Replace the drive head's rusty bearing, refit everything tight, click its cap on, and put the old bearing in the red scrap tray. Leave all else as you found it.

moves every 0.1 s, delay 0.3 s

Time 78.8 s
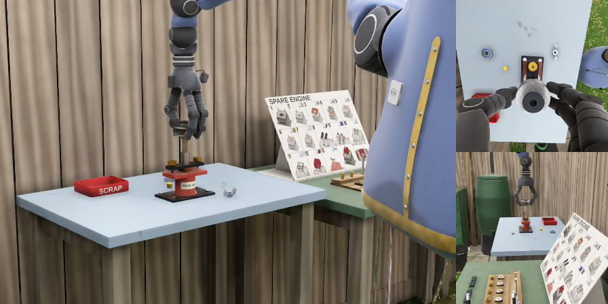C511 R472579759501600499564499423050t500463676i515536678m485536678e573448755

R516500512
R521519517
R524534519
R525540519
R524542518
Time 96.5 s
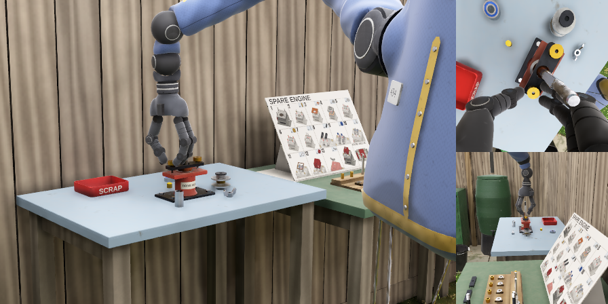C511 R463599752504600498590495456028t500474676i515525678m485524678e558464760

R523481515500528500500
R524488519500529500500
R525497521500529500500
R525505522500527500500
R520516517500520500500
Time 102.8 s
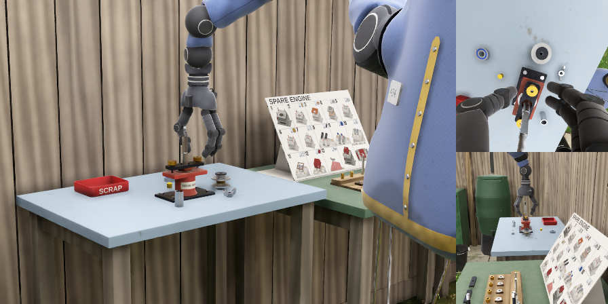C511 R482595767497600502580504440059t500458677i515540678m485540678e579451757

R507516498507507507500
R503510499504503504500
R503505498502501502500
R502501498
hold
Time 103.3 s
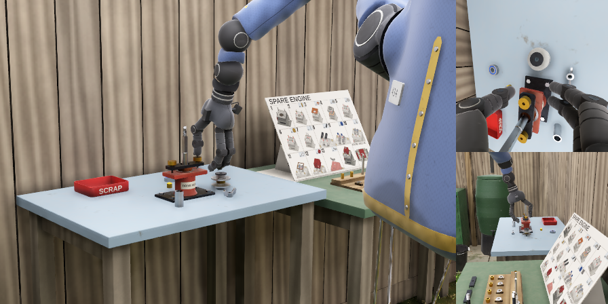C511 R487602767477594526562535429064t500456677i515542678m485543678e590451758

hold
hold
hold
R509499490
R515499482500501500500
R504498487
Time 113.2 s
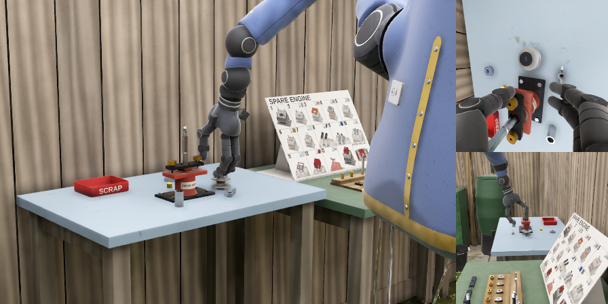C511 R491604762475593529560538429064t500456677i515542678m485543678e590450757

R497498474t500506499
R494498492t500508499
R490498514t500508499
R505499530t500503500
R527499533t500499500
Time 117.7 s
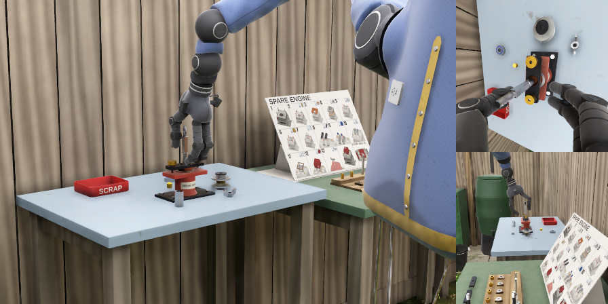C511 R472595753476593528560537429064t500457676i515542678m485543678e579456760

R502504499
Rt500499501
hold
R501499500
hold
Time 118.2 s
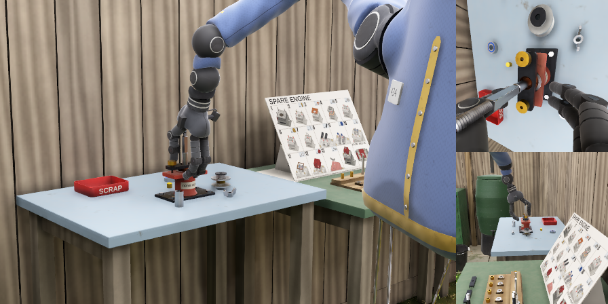C511 R471604753476593529560537429064t500456676i515542678m485543678e574461762

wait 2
R510498489
R515498481t500501500
R504498486
R488498496t500501499
R480499494500500500500
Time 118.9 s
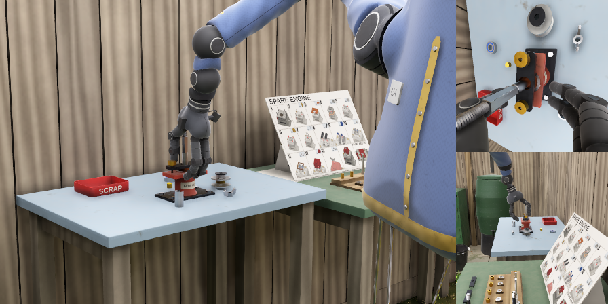C511 R472604751476593529560537429065t500455677i515542678m485543678e575461762

R479499484
R488498475
R497498474t500506500
R494498491t500508500
R490498514t500508499
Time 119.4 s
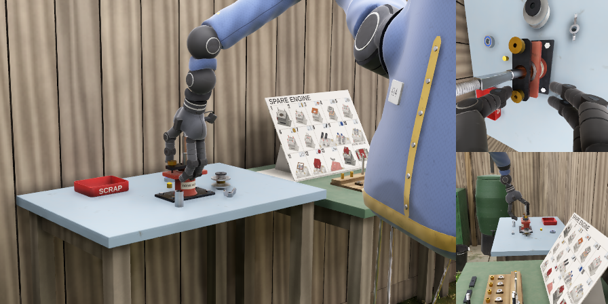C511 R468604746476593529559537429069t500451677i515542678m485543678e570466763

R506499531t500502500
R527499533t500499500
R533496512
R525496489
R505499487
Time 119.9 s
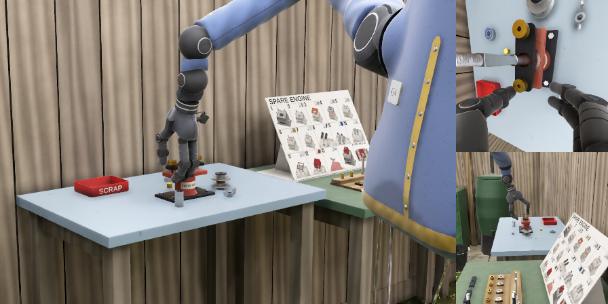C511 R465605747477593529560537429062t500458676i515542678m485543678e569467763

R487500496
R479500494
R478499483e483523507
R488498475e486521506
R497498474t500506500
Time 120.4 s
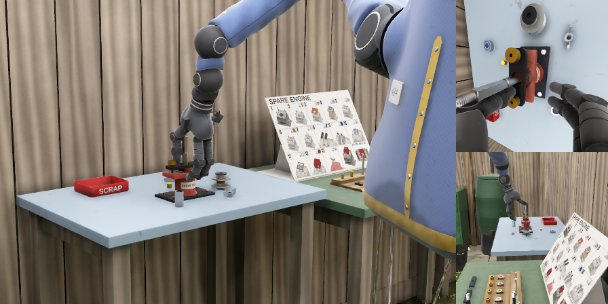C511 R472604748476593529560538429064t500456676i515542678m485543678e573461762

R494498491t500508500
R490498513t500508499
R506499531t500503499
R527499534t500499500
R533497512
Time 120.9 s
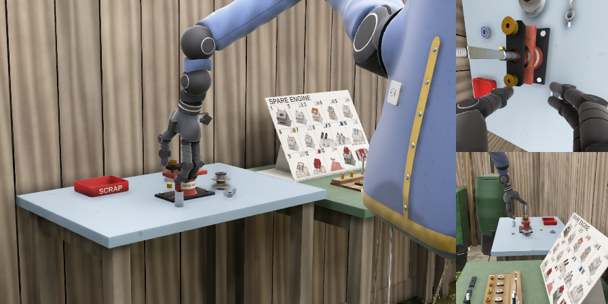C511 R465604741476593529560537429065t500455677i515542678m485543678e567470764

R525497488
R504498487t500499500
R487499496
R479500493
R479499483
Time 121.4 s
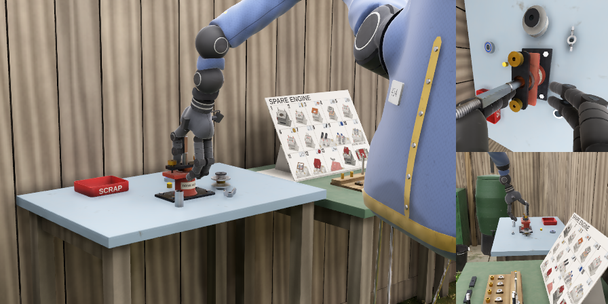C511 R474604749476593529560538429064t500456677i515542678m485543678e575460761

R489499475
R497498474
R494498491t500508499
R490498513t500509499
R506499530t500503500
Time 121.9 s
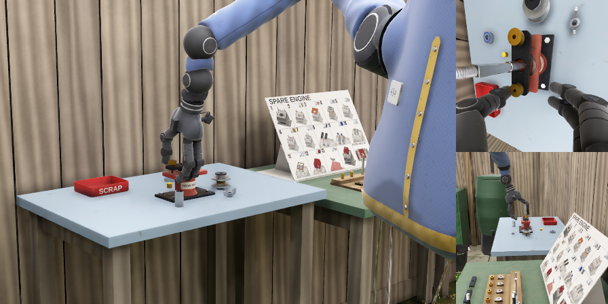C511 R466604744476593529560537429070t500450677i515542678m485543678e568467763

R525499535t500499500
R524497523
hold
R502499499
hold
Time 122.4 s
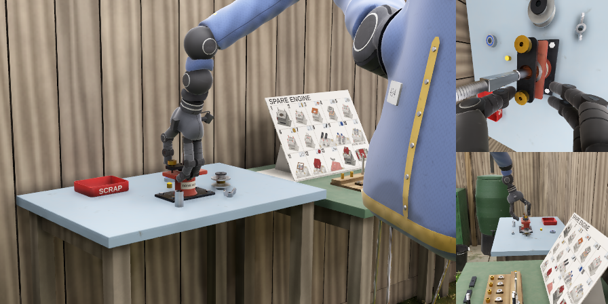C511 R468605751476593529560537429063t500458676i515542678m485543678e572463762

hold
hold
R501497499
R501497499
Rt500500501
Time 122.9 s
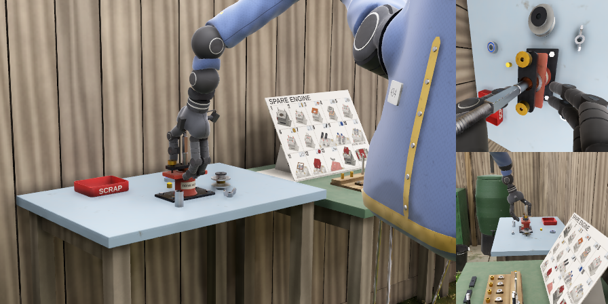C511 R471604753476593529560537429064t500456676i515542678m485543678e574461761

hold
hold
R511498488
R517498480
R505498486500500501500
R488498496t500500499
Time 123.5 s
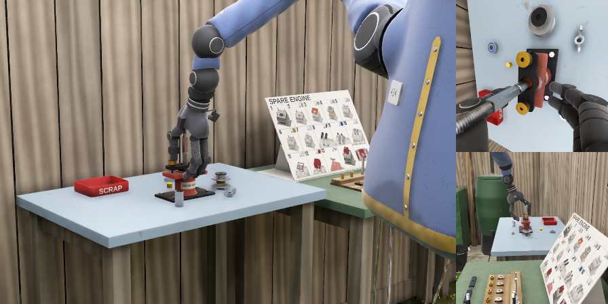C511 R471604753476593529560537429064t500456677i515542678m485543678e574461761

R480499494
R478499484
R488499475
R497498474t500506500
R494498491t500509499
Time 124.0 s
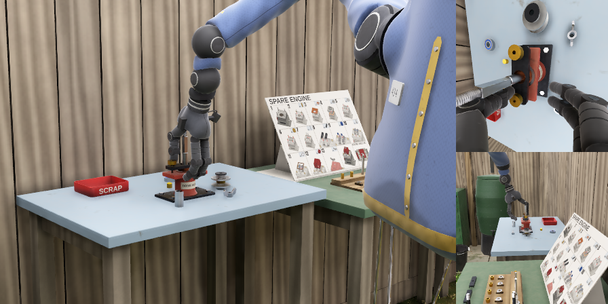C511 R470604748476593529559538429067t500453677i515542678m485543678e572463762

R490498513t500509499
R506499530t500504500
R527499534t500499500e529476495
R533497512
R525496489t500498500
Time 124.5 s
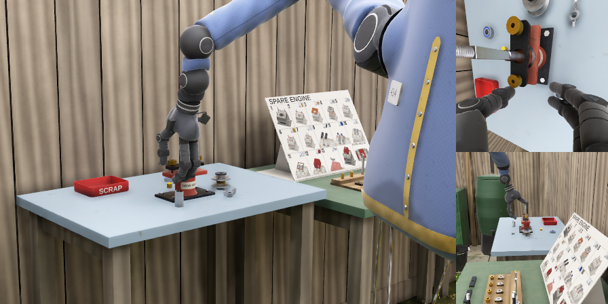C511 R464604743476593529560538429063t500457676i515542678m485543678e567468763

R504498487
R487500496
R479500493
R479499483
R488498475t500503500
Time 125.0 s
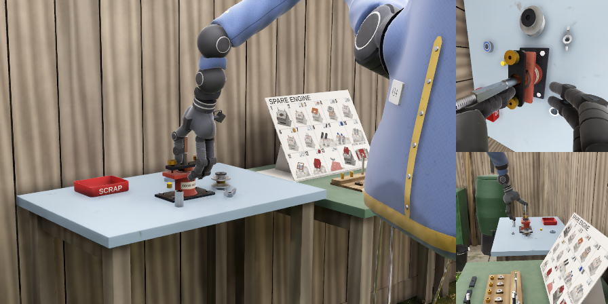C511 R474603748475593529560538430064t500456676i515542678m485543678e575460761

R497498474t500506500
R495498491t500508500
R490499513t500508500
R506499531t500503500
R527499533t500499500
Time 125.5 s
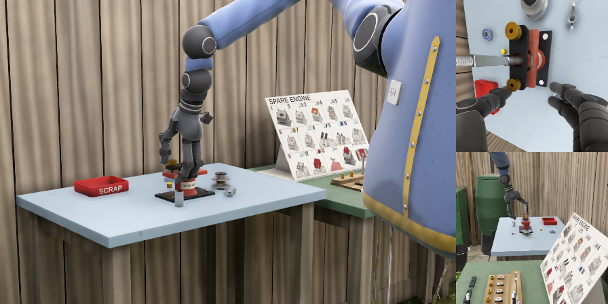C511 R466604741476593529560538429069t500451677i515542678m485543678e567468763

R533496512
R525496488
R504498487
R487500496
R480500494
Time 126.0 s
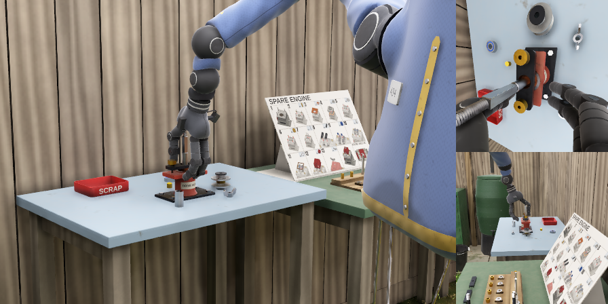C511 R472604751476593529560538429063t500457677i515542678m485543678e575460761

R479499483
R488499474
R497499474t500506499
R494498491t500508499
R490498513t500509499
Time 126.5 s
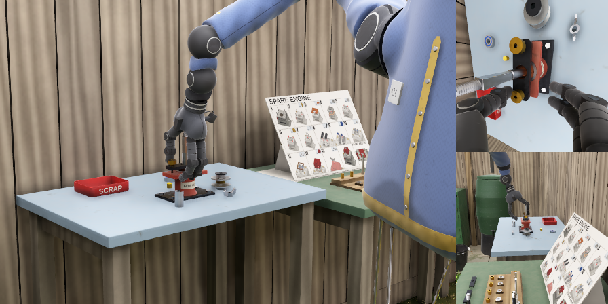C511 R468604746476593529559538429069t500451677i515542678m485543678e570465763

R506499530t500504499
R526499535t500499500
R524497522
R511496507
hold
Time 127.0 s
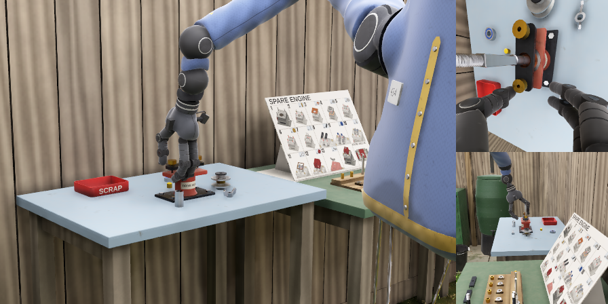C511 R465604747476593529560537429062t500458676i515542678m485543678e569466763

hold
R510499488
R517498480
R505497486
R488498496
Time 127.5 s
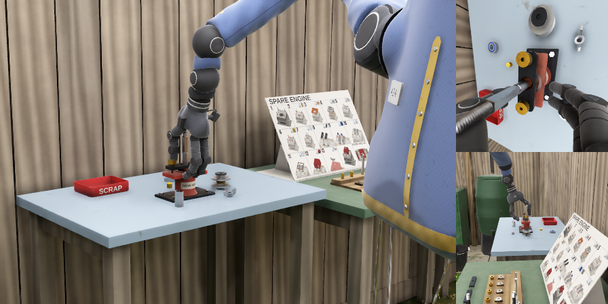C511 R471604753476593529560538430064t500456676i515542678m485543678e574460761

R479500493
R479500484
R488499475t500503500
R497498474t500507500
R494498491t500509500
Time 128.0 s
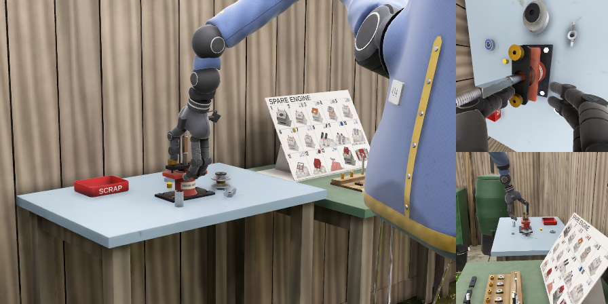C511 R470604748476593529560538429067t500453677i515542678m485543678e572462762

R490498513t500509499
R505498530t500504499
R527498533t500499500e530476495
R534497512e526479495
R526497489
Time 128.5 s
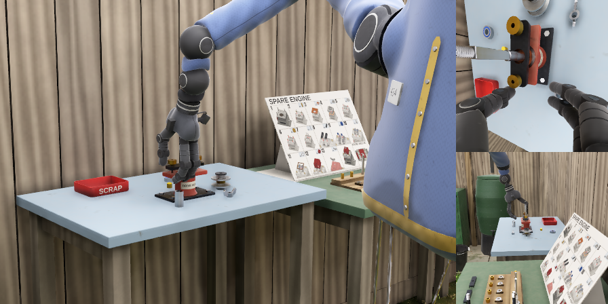C511 R464604743476593529560538429063t500457677i515542678m485543678e566468763

R504499487
R486500496
R479500493
R479499483
R489498474
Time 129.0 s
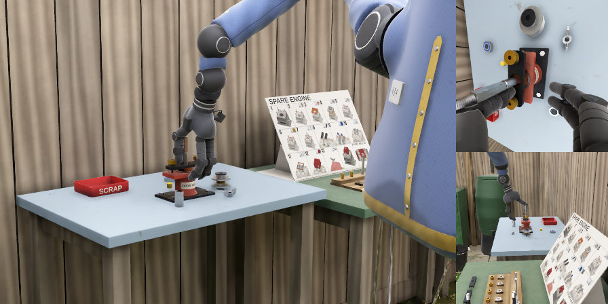C511 R474604748475593529560538430064t500456677i515542678m485543678e574460761

R497498474t500506499
R494498491t500508499
R490499514t500507499
R506499531t500502500
R527498533t500499500
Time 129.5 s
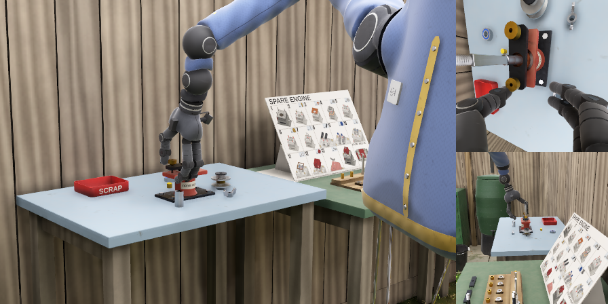C511 R466604741476593529560538429069t500452677i515542678m485543678e567467763

R534496511
R525497488
R504499487
R487500496
R479500493
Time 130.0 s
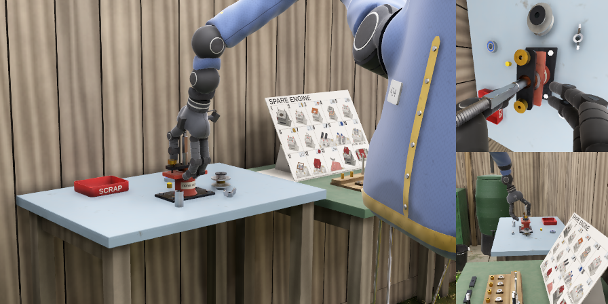C511 R472604751475593529560538429063t500457676i515542678m485543678e574460761

R480499483
R490498475
R498498475t500506500
R496498490t500507500
R490499508t500507500
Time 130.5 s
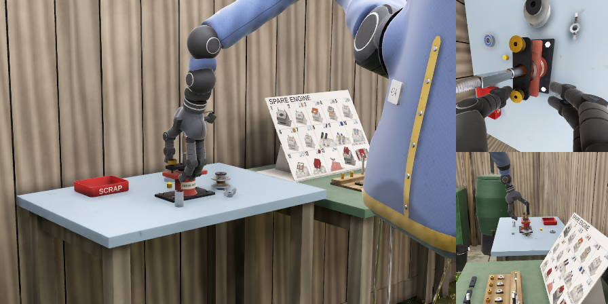C511 R467604746476593529560537429069t500452677i515542678m485543678e570464762

R489499512t500502500
R494499507t500499500
R497498502
hold
hold
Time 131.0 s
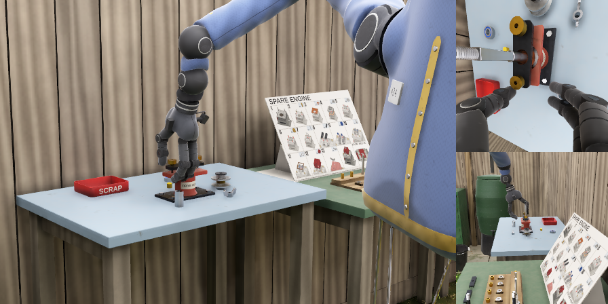C511 R463604744476593529560537429062t500458677i515542678m485543678e566469763

hold
hold
R501492505496503496500
R502486511491507493500
R502481514486511490500
R502480513484512489500t500504500i500496500m500496500
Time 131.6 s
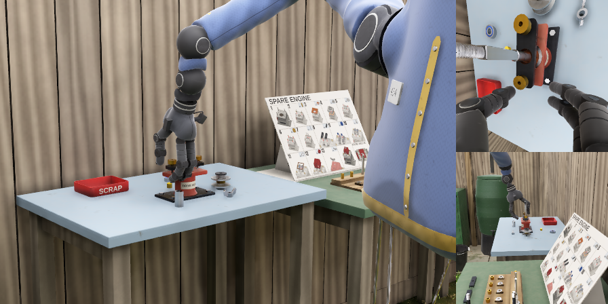C511 R462604744476593529560538429063t500457677i515542678m485543678e566469764

R501480512484512489500t500512500i500488500m500488500
R502485511486511491500t500512500i500488500m500488500
R501495508490507494500t500513500i500488500m500488500
R502505504494504497500t500504499i500498499m500497499
R502509501t500513496i500490498m500490498
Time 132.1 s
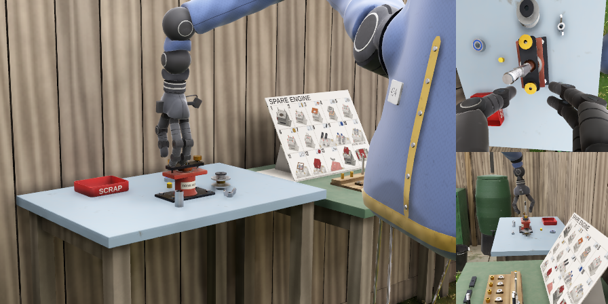C511 R463596750495600507550509414056t500460677i515539678m485539678e566468763

R501507499t500501500i500499500m500498500
R501503499t500511497i500491498m500491498
R501501499t500498502i500500501m500499501
Rt500506499i500495499m500495499
Rt500514495i500489497m500488497
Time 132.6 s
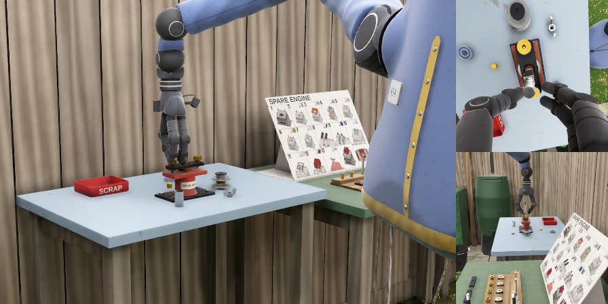C511 R463598753501600497543497410027t500476675i515526677m485526677e564472764

Rt500496501i500501501m500501501
hold
Rt500489504i500507503m500507502
Rt500495502i500503501m500504501
Rt500503500i500496500m500496500
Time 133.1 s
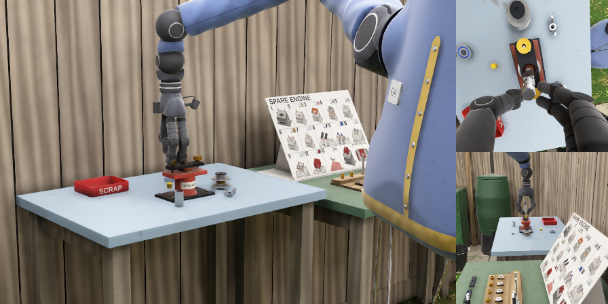C511 R463598753501600497543497410013t500483674i515518676m485519676e564472764

Rt500506500i500495500
Rt500506500i500495500
Rt500506500i500495500m500495500
Rt500506500i500495500m500495500
Rt500506500i500495500m500495500
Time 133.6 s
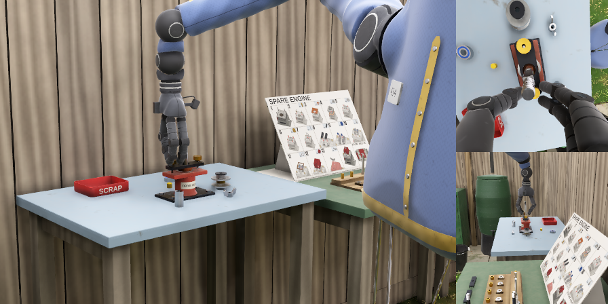C511 R463598753501600497543497410023t500476677i515522678m485522678e564472764

Rt500502500i500499500m500499500
Rt500504498i500497499m500497499
Rt500507497i500495498m500495498
Rt500507497
Rt500507497i500494498m500493498
Rm500494498
hold
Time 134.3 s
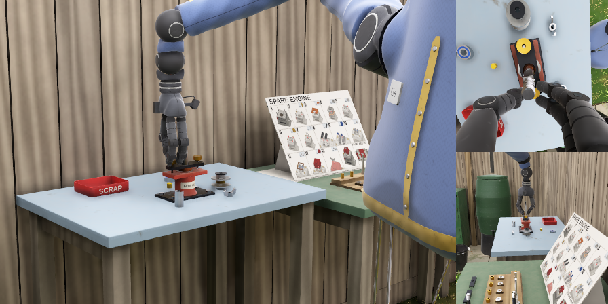C511 R463598753501600497543497410012t500483677i515517678m485518678e564472764

hold
R501498499500489500500
R501498499500478500500
R501498499500476500500
R501496499500478500500
R502489499500487500500
R504483497e502498499
R509484492
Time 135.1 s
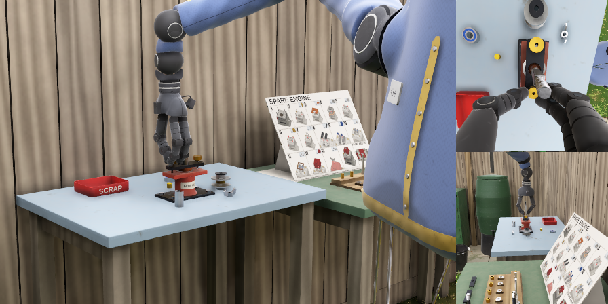C511 R463598752502600497566497425013t500482677i515518679m485517678e563471764

R515493484500501500500
R521506477500503500500t500502500m500499500
R521513477500503500500t500500502i500498501m500498501
R512509487
Rt500501502i500498501m500498501
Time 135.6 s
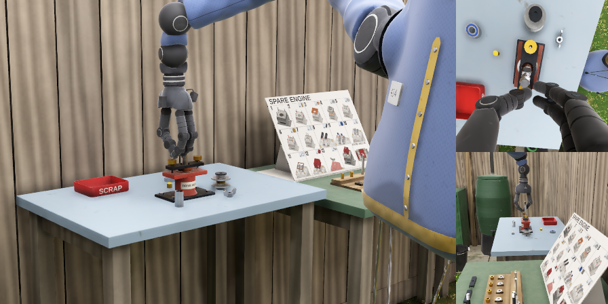C511 R467594748502600498571497430001t500489674i515512677m485512677e566467763

R501498499t500503501i500496501m500496501
hold
Rt500502499i500498499m500499499
R501493500501500501500t500505498i500496498m500496498
R501487501502500502500
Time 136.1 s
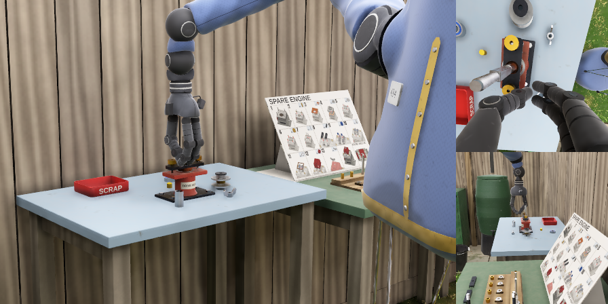C511 R471597743502600498570497428000t500491677i515509678m485509678e568467763

R501485503505501505500t500498500i500502500m500502500
R502487507508502508500t500481502i500518502m500518502
R502496510511503511500t500467501i500526501m500528501
R502506514514504513500t500467500i500530500m500531500
R502516514515503513500i500523499m500522499
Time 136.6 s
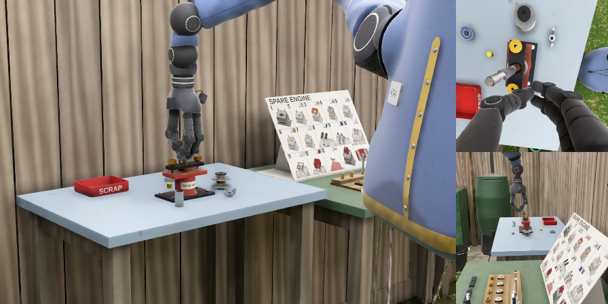C511 R471593745497600503569504428000t500492676i515508677m485508677e571463762

R502522512513503512500
R501520507509502508500m500505500
R501514502504501504500i500502500
R501508499
R502504499
